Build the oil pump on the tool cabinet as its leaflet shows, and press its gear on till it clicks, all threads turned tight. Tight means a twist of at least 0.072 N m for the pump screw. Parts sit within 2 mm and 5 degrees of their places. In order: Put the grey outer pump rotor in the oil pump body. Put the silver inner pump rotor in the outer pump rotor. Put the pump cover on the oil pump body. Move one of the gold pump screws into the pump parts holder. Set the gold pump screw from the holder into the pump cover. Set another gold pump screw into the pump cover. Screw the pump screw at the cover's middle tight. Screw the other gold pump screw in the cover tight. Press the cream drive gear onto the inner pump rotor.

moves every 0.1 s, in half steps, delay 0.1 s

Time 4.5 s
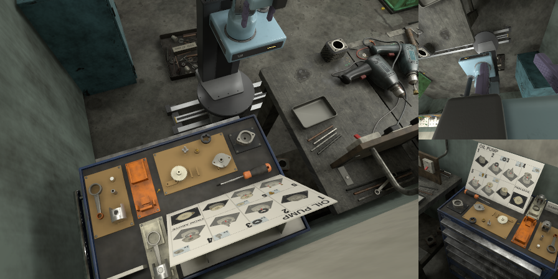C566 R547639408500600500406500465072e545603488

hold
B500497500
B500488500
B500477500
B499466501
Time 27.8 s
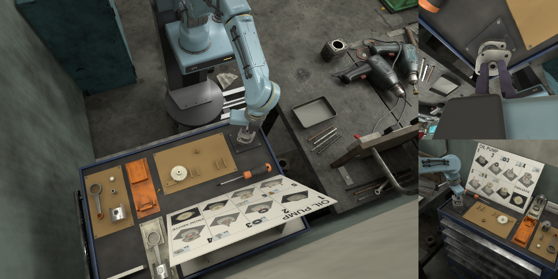C566 R540704346499600490400500509015e513630425

hold
hold
R501500498
R503502499
R502508501
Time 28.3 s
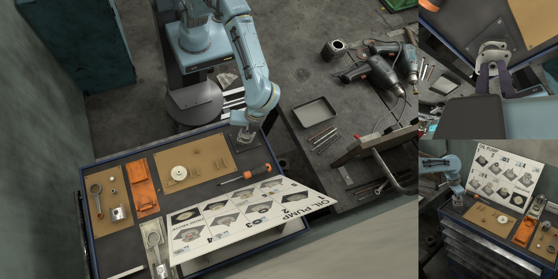C566 R540704345499600490400500509015e514630424

R500510500
R498510499
R498510499
R500510500
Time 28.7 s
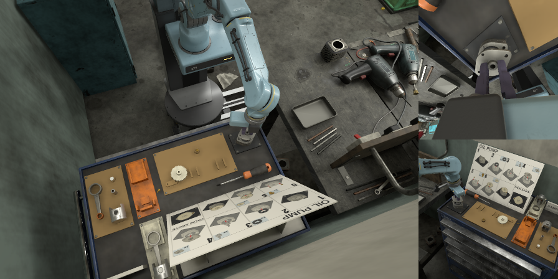C566 R540707345499600490400500509015e514631424

R500510500e495502496
R500510500e495502496
R500510500e499502497
R502510501e501502498
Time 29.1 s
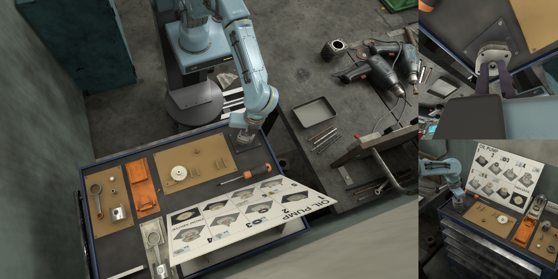C566 R540709345499600490400500509015e513631423

R502510501e501502498
R500510500e501502498
R500510500e501502498
R500508500e501502498
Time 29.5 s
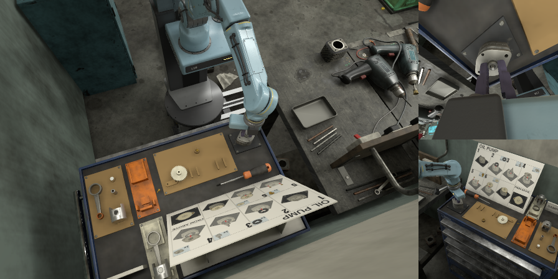C566 R540711345499600490400500509015e513632423

R500508500e499502497
Re498502499
hold
hold
hold
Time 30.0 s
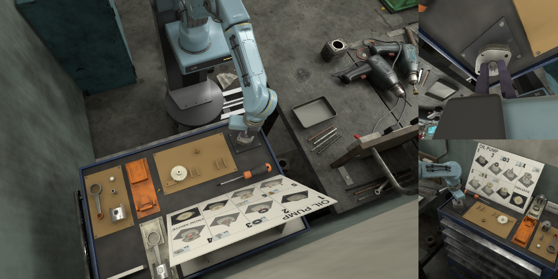C566 R540712345499600490400500509015e513632422

R500502500500500500510
R500502500500500500507
hold
hold
R500500500
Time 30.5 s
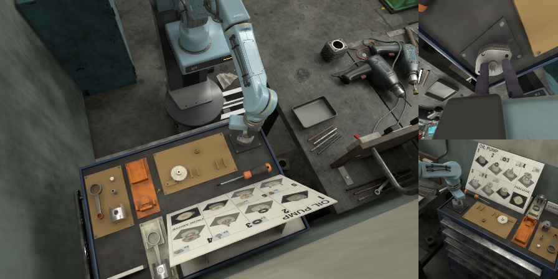C566 R540712345499600490400500509023e513632422

R502500501
R503492499
R503480499
R494466495501496503500
R483452490504486506500
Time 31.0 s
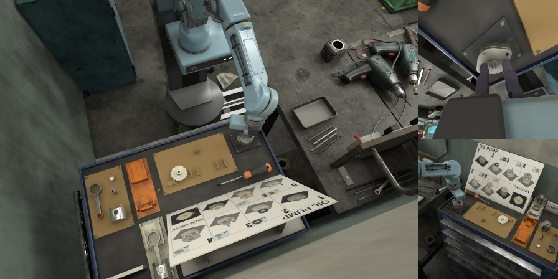C566 R541710345499600490400500509023e513632423

R462444478508472512500
R439442465511456518500
R425448457513446524492
R421462457515442525500
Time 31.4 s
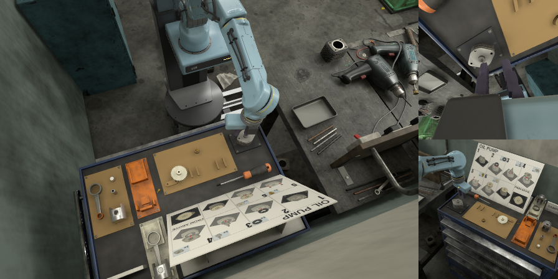C566 R530697339490599495402489482023e510635418

R418472454517440525500
R414484452516440527500
R414492452516438527500
R411498450518434528500
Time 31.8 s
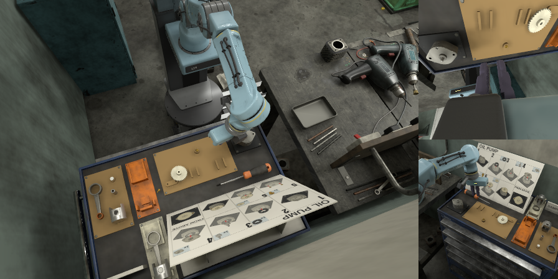C566 R512691329472596498424477439015e508647409

R402506444519428531500
R399514443520426533500
R393522440520422533500
R392534438520422533500
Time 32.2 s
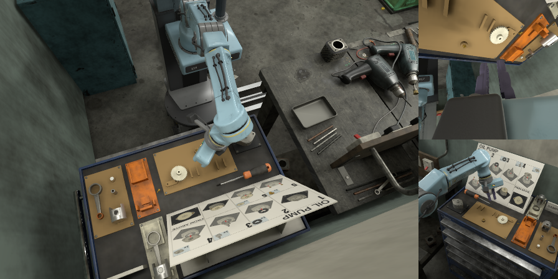C566 R494692319456589493466475409015e504655403

R398546440518424532500
R403558443519428531500e445510495
R413566449516436527500
R431570458512446521500
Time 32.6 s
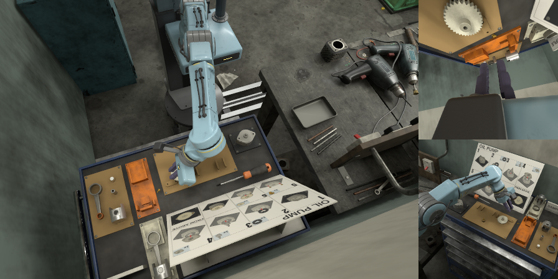C566 R468704304444578474531491405015e491661399

R458558472507464514500
R476538485503480508500
R490518493501490503500
hold
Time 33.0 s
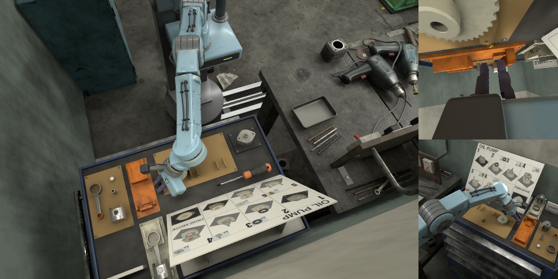C566 R460714299443575465552500415015e487663398

hold
hold
hold
R503510499
R503518499
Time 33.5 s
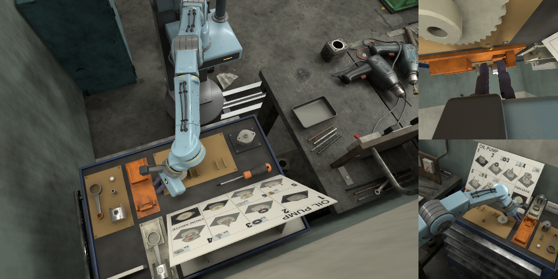C566 R460715299444575464554500416015e487663398

R501524498
R500524500499502502500
R500522500
R501514498500500500500
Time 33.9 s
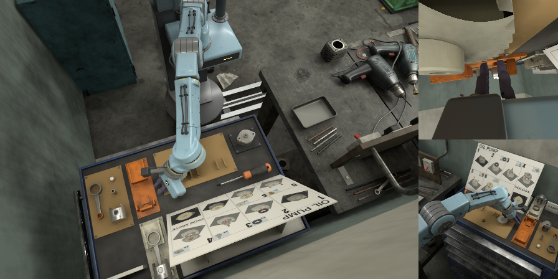C566 R460720299443574465553500415015e487665397

R501506498
R502502496
hold
R501500498
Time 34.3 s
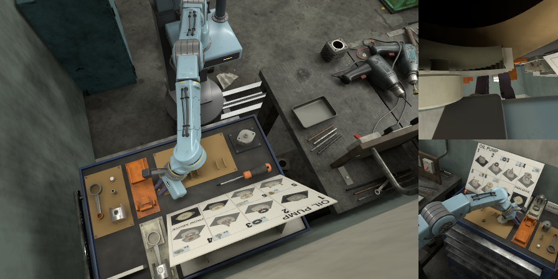C566 R460721298443574465553500415015e487666397

hold
R500500500500500500485
hold
hold
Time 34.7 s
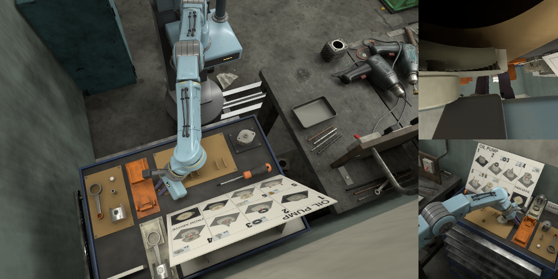C566 R460722298443574465553500415009e487666397

hold
hold
hold
hold
